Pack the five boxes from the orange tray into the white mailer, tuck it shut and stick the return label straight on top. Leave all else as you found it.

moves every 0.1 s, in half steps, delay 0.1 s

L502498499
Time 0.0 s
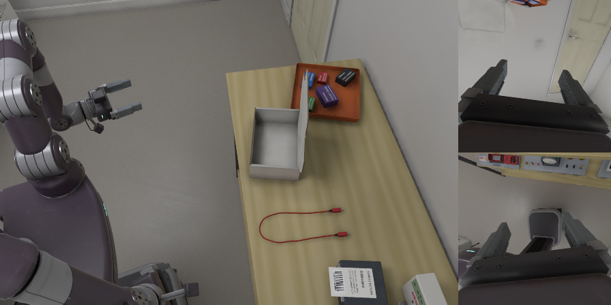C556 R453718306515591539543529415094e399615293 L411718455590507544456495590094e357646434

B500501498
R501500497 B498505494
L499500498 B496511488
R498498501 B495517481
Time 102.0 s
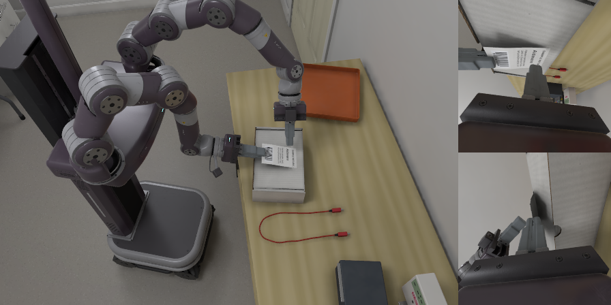C556 R510757420598517492483598501000e445678422 L529750425501584446600497496000e481654468

L497534477
L498526488
L499520494
L497518499
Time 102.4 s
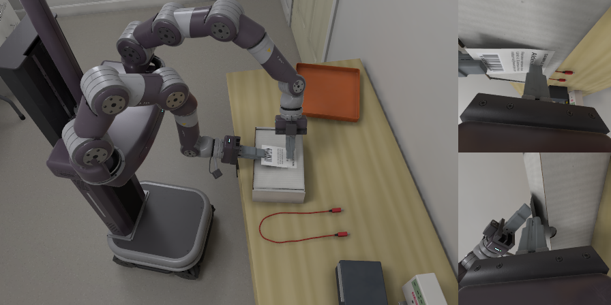C556 R510758420598518492483598502000e445679422 L529758419499584446600496493000e483660464

hold
L497510499
L497510499
hold
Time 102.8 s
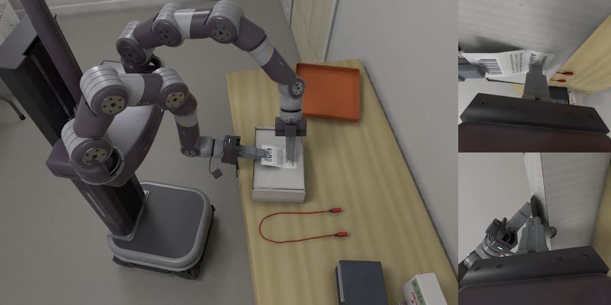C556 R510758420598518492482598501000e445679422 L529759419500584445600496493000e484662464

R498496501500500500513
R498492501
R497488499
hold
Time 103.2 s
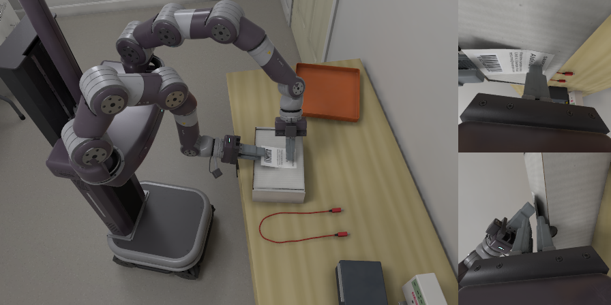C556 R510757420598518492482598501013e445678422 L529759419500584445600496493000e484662464

R498494501
R487496500
R473496500
R467494492
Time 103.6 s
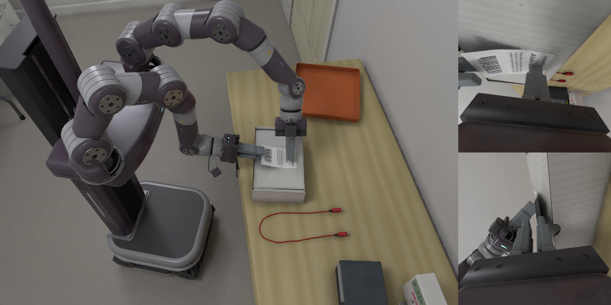C556 R509756420598518492482598501013e444677422 L529759419500584445600496493000e484662464

R472490481502500504508
R489480452502500512500
R505470423502502521515 L497506499
R512466410501502524500 L497494499
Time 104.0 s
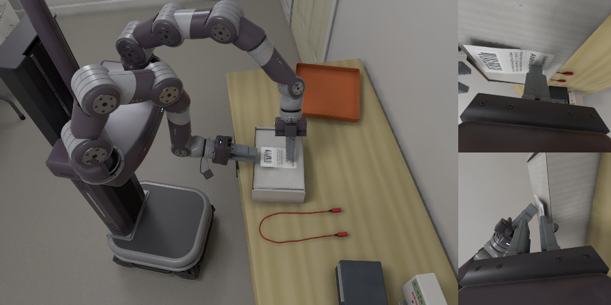C556 R504753416597522492478598502021e443672419 L529759419500584445600496493000e484662464

R515466411501500524507 L493482499501500502515
R513464412501500524500 L470482502500500500500
R509460412501500524508 L445494506499500498521
R508462415503500523500 L433502505
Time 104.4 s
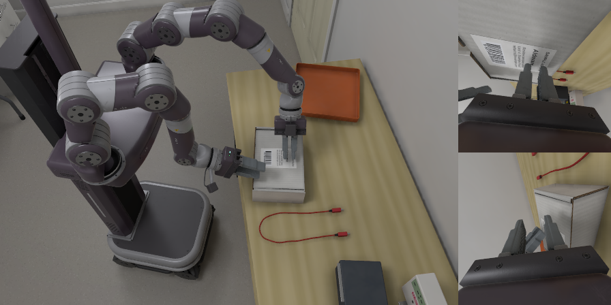C556 R507746396591540492460592503035e443655400 L527757419499584445600496493015e482658464

R511464413504502525507 L437506505
R514464414502502526500 L462514504
R512466419500500522500 L488522502
R506478450500500513500 L496516502
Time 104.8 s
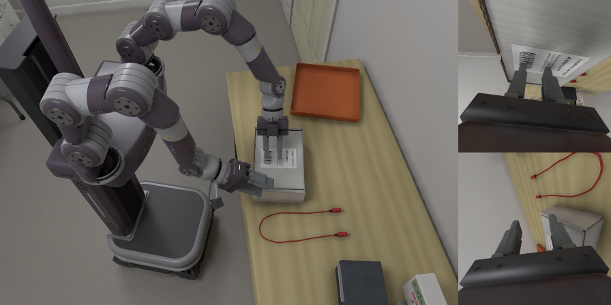C556 R510738377582556493444583504050e436641386 L515758420500584445600495493030e478654464

R501494484 L498512501
hold
hold
hold
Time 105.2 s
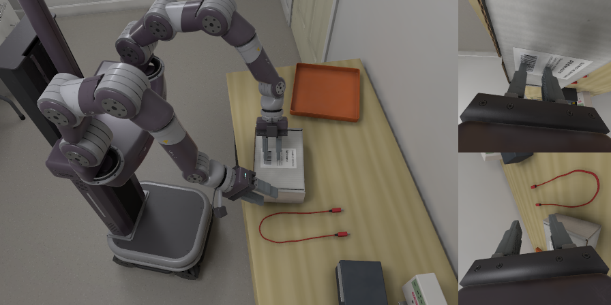C556 R510736370579561493439579504050e435638382 L515759420500583445600496493030e479655464

hold
R500498500
L498508501
L500496500
L498484496502500499500
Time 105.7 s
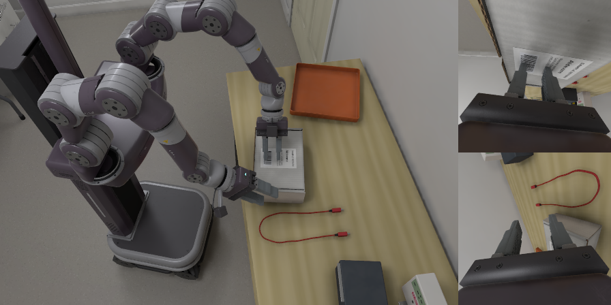C556 R511736370579561493439579504050e435638382 L515759420499583445600496493030e479654464

L497484477
L493496461
L495512469
L499520489
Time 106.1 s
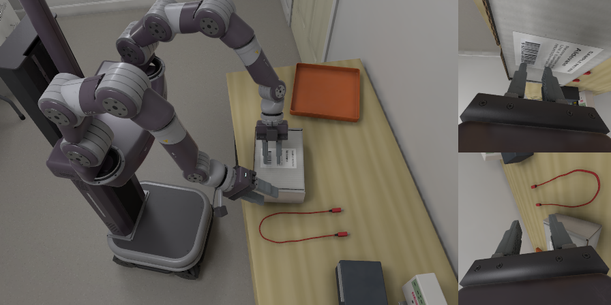C556 R510736370579561493439579504050e434638382 L514758414500584445600496493030e477654461

L500514500
hold
hold
hold
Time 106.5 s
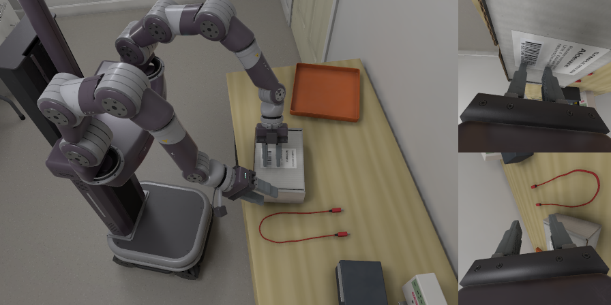C556 R510736370579561493439579504050e435638382 L514759413499583445600496493030e478655460

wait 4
R502498504
hold
hold
R498500501
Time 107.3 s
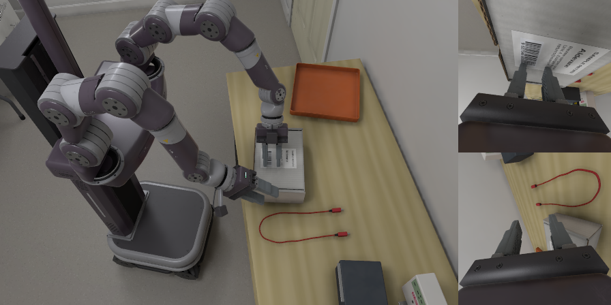C556 R511736370579561493439579504050e435638383 L515759413499583445600496493030e478656460

hold
L499502503
R500498500 L499488503
L519482502
L553488497
L557504497
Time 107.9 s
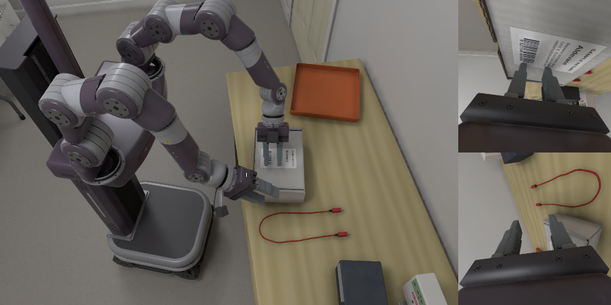C556 R511736370579561493439579504050e435638383 L516757413500584445600496493030e478655460

L531518500
L507518501
hold
hold
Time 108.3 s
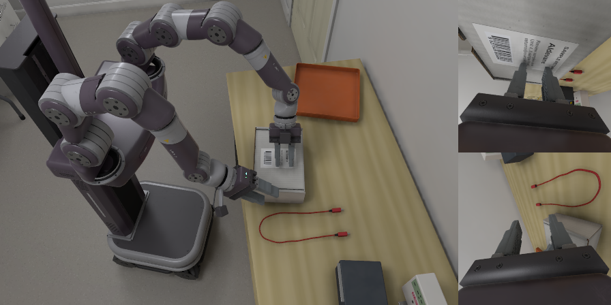C556 R511736370579561493439579504050e435638383 L524759413499584445600496493030e481660460

L498512501
hold
hold
hold
hold
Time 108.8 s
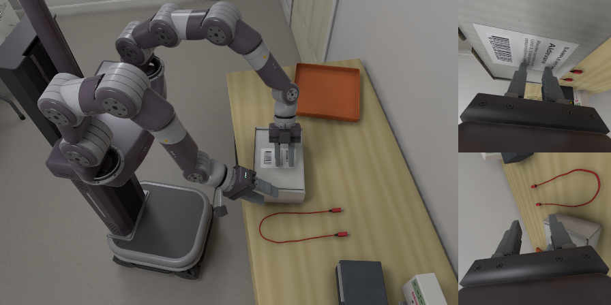C556 R510736370579561493439579504050e435638383 L524759413499583445600496493030e482660460

L498502501
L498488501
L499482525
L503488571
L502506578
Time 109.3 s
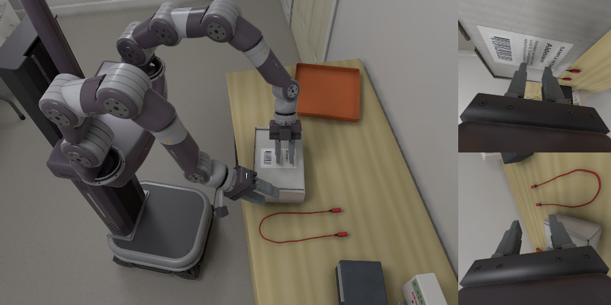C556 R511736370579561493439579505050e435638383 L525757417500584445600496493030e481658462

L500520543
L499520512
L500512500
hold
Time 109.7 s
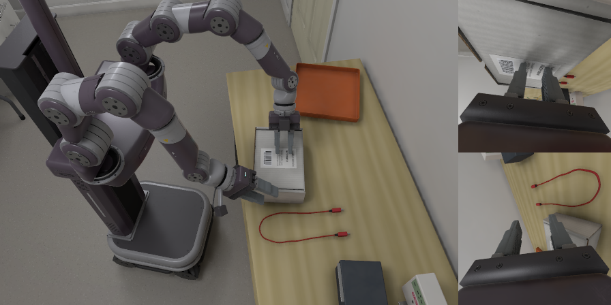C556 R510736370579561493439579504050e435638383 L525759425500583445600496493030e483658468

hold
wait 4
L500502500
L500488500
L480482501
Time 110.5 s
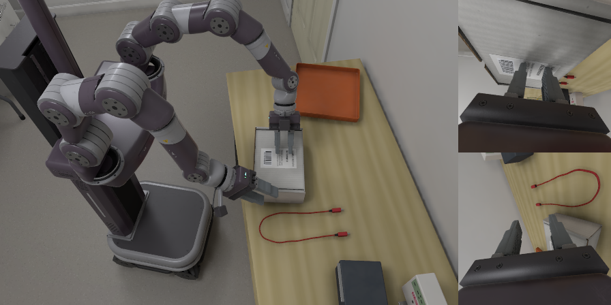C556 R511736370579561493439579504050e435638383 L525759425499583445600497493030e483659468

L444492504
L437508505
L463518503
L489520501
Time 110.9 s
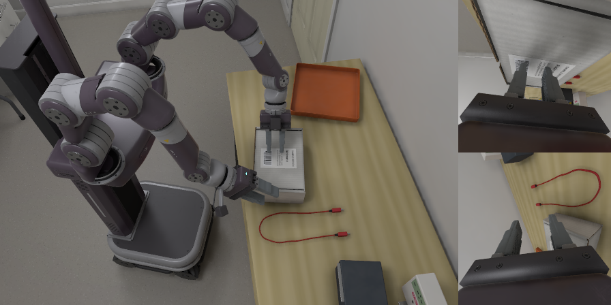C556 R511736370579561493439579504050e434638383 L517758426500584445600496493030e479653468

hold
L500512500
hold
hold
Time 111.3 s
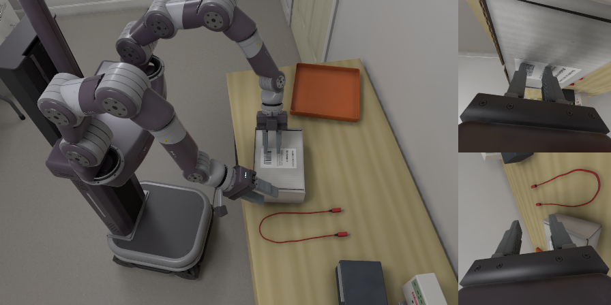C556 R510736370579561493439579504050e435638383 L515759426499583445600496493030e479654467

hold
L498474510502496499500
L496438522502490499506
L491426548499482498500
L482438570499474498505
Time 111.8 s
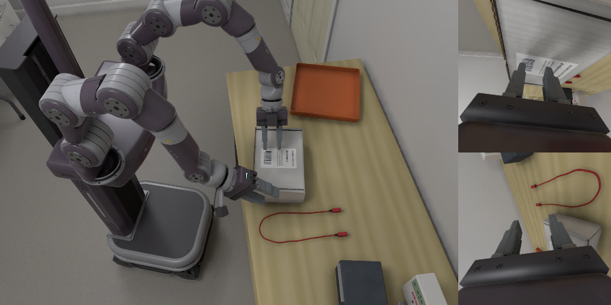C556 R511736370579561493439579504050e435638383 L515753428501584445600496497036e476649469

L481446580498470501500
L481450582498468501504
L483452581498468501500
L481452582499468503505
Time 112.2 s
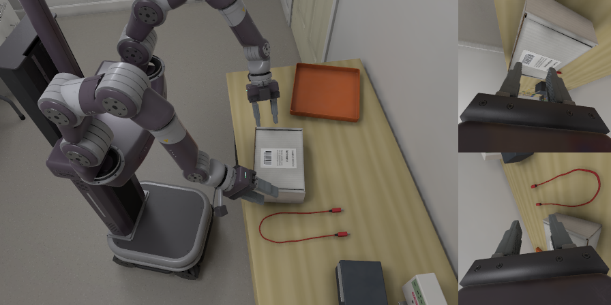C556 R511736370579561493439579504050e435638383 L511741444514583446598496519045e466636479

L481450584501468502500
L481454577500470500500
L486470548500480500500
hold
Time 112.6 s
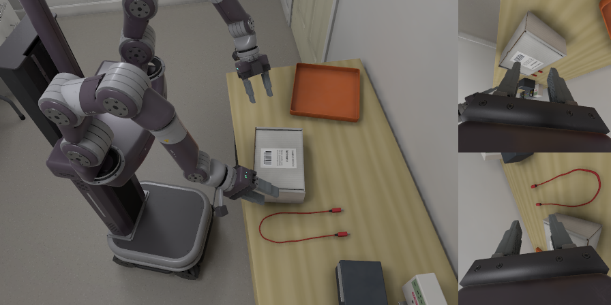C556 R511736370579561493439579504050e435638383 L507731461526583450591496541050e454627488

L501498502
hold
hold
hold
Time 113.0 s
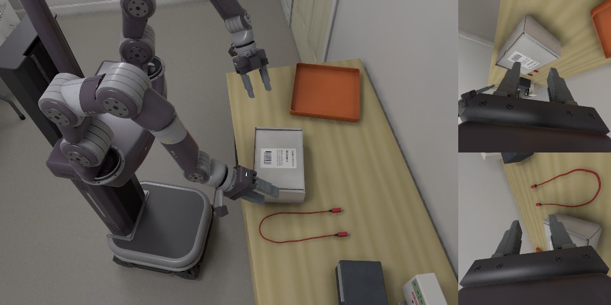C556 R511736370579561493439579504050e435638383 L507730463527583451590496544050e453626488

hold
L496496502
hold
hold
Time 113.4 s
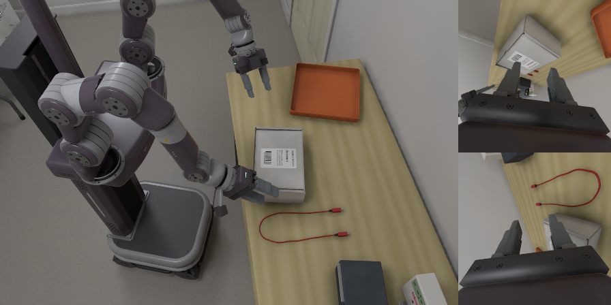C556 R511736370579561493439579504050e435638383 L506730463527583451590496544050e452625488

hold
hold
hold
hold
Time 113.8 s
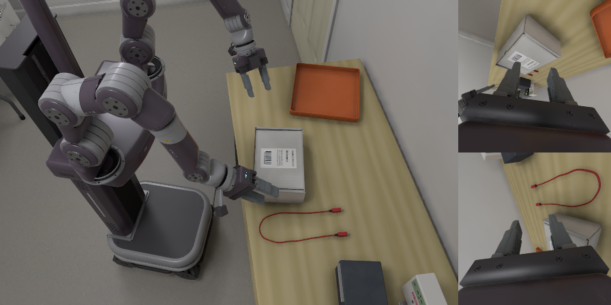C556 R511736370579561493439579504050e435638383 L506730463527583451590496544050e452625488

hold
hold
hold
hold
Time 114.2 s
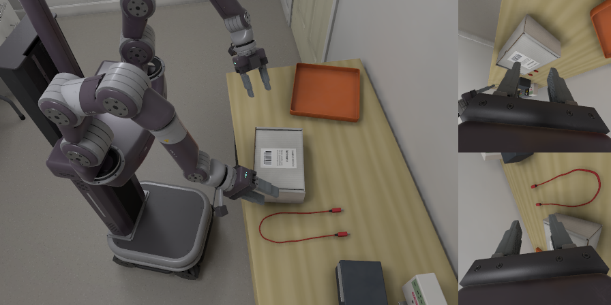C556 R511736370579561493439579504050e435638383 L506730463527583451590496544050e452625488

done
